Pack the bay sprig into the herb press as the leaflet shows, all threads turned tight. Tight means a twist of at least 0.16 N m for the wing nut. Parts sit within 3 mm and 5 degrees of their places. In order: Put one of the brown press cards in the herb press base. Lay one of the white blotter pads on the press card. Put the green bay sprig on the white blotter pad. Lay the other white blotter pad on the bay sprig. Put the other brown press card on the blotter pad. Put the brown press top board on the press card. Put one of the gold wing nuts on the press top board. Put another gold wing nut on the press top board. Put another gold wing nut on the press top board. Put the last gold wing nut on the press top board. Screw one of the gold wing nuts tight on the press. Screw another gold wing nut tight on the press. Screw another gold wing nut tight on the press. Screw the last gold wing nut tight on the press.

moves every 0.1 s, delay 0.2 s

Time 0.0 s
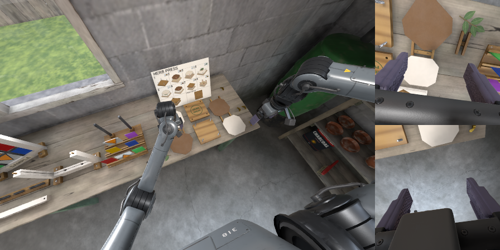C565 R589641320500600500593500537094e634543270 L476664315500600500407500463094e454633232 E478565

hold
E510502
E534505
E562509
E579512
E574511
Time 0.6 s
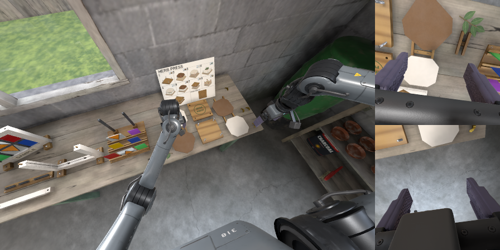C566 R596641313500600500595500530094e637543260 L482664316500600500405500470094e454633236 E482566

E550508
hold
hold
hold
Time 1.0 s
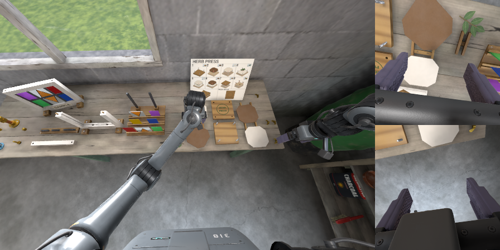C569 R615640283500600500600500501094e639542220 L507663318500600500400500499094e457632249 E499568

hold
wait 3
L500500501501500501500
L499499503503501502500
L499498506506502504500
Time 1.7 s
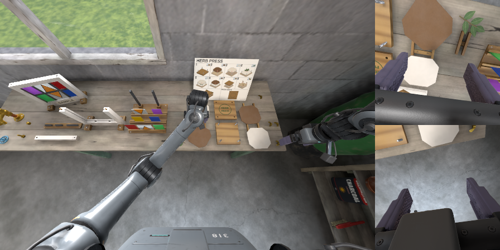C569 R616640280500600500600500499094e639542217 L508663318500600500400500500094e457632250 E500569

L499496510510503506500
L501495512514505507500e489500504
L503494515517507508500e486500505
L507492517520510508500e483498509
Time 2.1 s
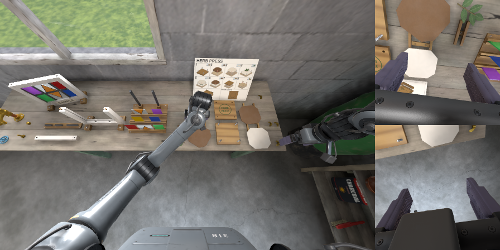C569 R616640280500600500600500499094e639542217 L508662321493599512400492504094e454632252 E500569

L512488520523514507500e480495512
L521485521526520506500e478491516
L532482521528527506500e477486520
L541480518526534505500e478481524
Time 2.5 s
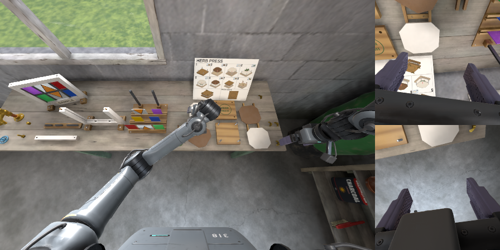C569 R616640280500600500600500499094e639542217 L512657329487588545404477517094e447631255 E500569

L546481511522539505500e479476525
L545486503518541506500e481472525
L541493494514542509500e482469525
L532502486510542511500e482466524
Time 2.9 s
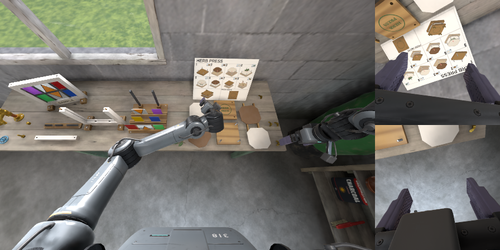C569 R616640280500600500600500500094e639542217 L530649335514565575425457551094e438622266 E500569

L517511481505541514500e481464523
L499519479501539517500e480461521
L479525479496535520500e479457519
L458526482493531523500e478455516
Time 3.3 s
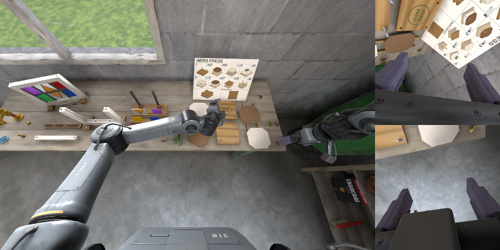C569 R616640280500600500600500499094e639542217 L541652329546562563476440576094e430607277 E500569

L440522485490526524500e476455512
L428516489488520524500e477456508
L422508491488514523500e480457505
L422500492487509522500e480460502
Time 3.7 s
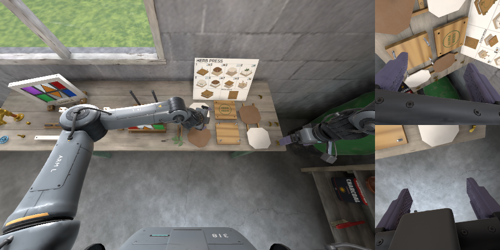C569 R616640280500600500600500499094e639542217 L520663321543583535530451581094e420588284 E500569

L424493492487506520500e481464499
L432488492488503517500e485468498
Re500499500 L442486491490501514500e487473497
Re500501500 L453487491491500511500e490479497
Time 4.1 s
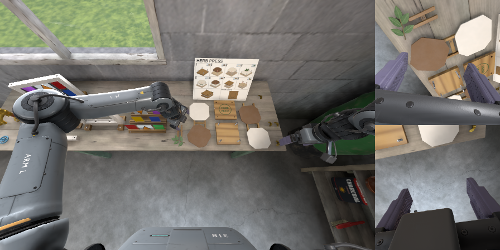C569 R616640280500600500600500499094e639542217 L486662317518597514552479583094e410571284 E500569

L463488493493499509500e493484497
L475490495495499506500e497487498
L487494497497500503500e499492499
Le501498500
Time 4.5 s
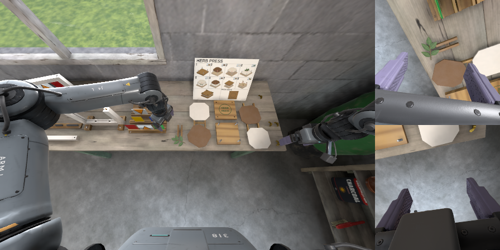C569 R616640280500600500600500499094e639542217 L467657314502600502553497585094e404562283 E500569

L500500500
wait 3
R500501499
R499502498500501501500
R498504497500502502500
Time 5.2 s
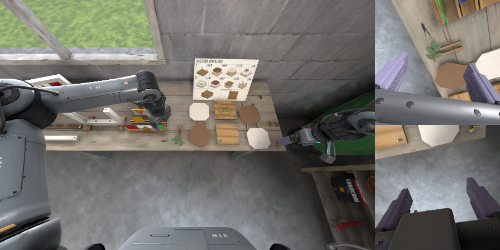C569 R616641280500600500600500499094e639542217 L464657313500600500553500585094e404560282 E500569

R498506496500503503500
R496508496501503504500
R494510495501503505500
R491512495500503505500
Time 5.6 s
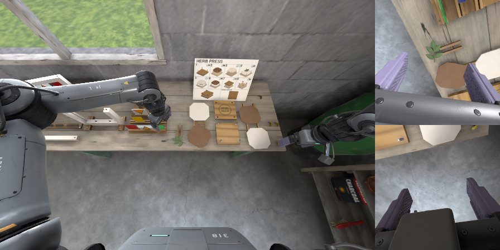C569 R615643279497600500600503497094e640545215 L464657313500600500553500585094e404560282 E500569

R488514495500503506500e504520492
R484515496500503508500e504526492
R478516497500503509500e504530493
R473517499500502509500e503530497
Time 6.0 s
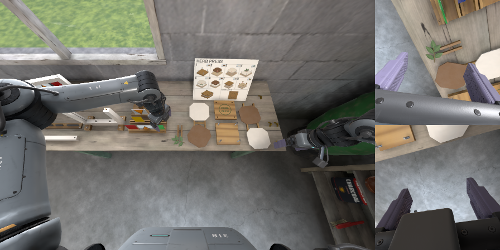C569 R611648277489599501599511492094e642552211 L464656313500600500553500585094e404560282 E500569

R467518500500501509500
R461517501500500510500e499535503
R455515504501498511500e497530508
R449513507501496511500e494534515
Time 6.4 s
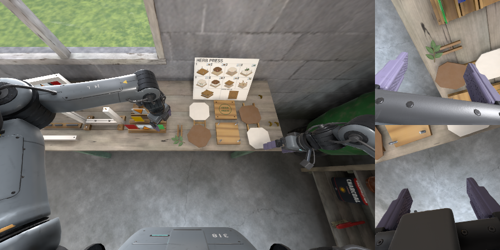C569 R600654276476597502596524489094e643566210 L464655313500600500553500585094e404560282 E500569

R444511506500495510500e492535518
R441507507501493510500e489532523
R439503507501491509500e486530529
R436500505501489508500e483526535
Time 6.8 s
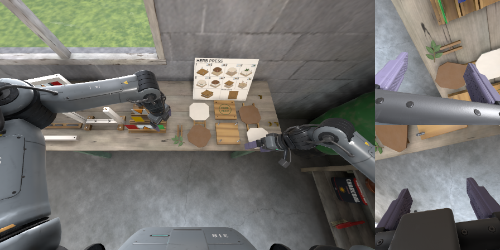C569 R578661279460592501592540494094e640582216 L464656313500600500553500585094e404560282 E500569

R435497504502487507500e481521538
R438494502502486506500e478516540
R441492499502485504500e476510542
R444491496503484502500e474504544
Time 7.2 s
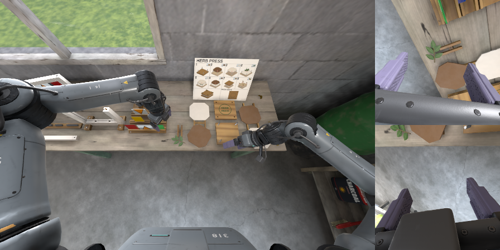C569 R550661281450586495586551510094e633593231 L464656313500600500553500585094e404560282 E500569

R449491494504484500500e473498544
R456491492505484498500e471492543
R463493491505483496500e470487541
R469495491505483495500e469482539
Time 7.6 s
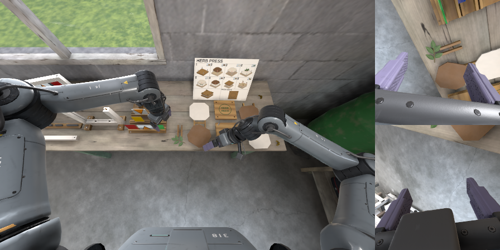C569 R525657280449585486579552532094e622596250 L464656313500600500553500585094e404560282 E500569

R476496491506485493500e470479535
R483497492507486492500e471476531
R489499494507486491500e471473528
R494500497507487491500e472471524
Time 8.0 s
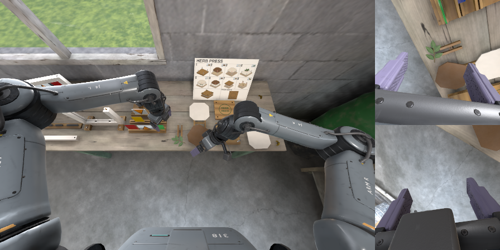C569 R511655276460590483572542555094e608588267 L464656313500600500553500585094e404560282 E500569

R498501499507488491500e473471520
R502501501507490490500e474472517 L500500500
R505501503507491490500e475474514
R507501504506492491500e479476510
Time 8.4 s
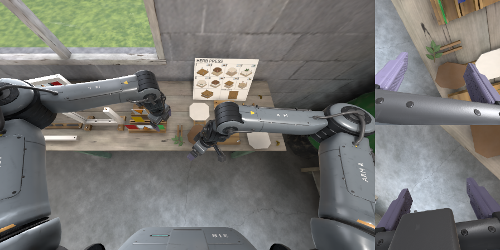C569 R507655274476596486564526572094e596576278 L464656313500600500553500585094e404560282 E500569

R508500505506494492500e482477508
R508500506505495493500e485479506
R507500505504496494500e487484504
R506499505504497495500e490486503
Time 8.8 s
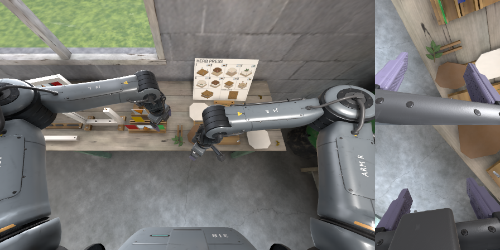C569 R510656276491599494557510582094e586565283 L464656313500600500553500585094e404560282 E500569

R505500503503498496500e492491502
R503500502501498498500e496495501
R501500501500499499500
hold
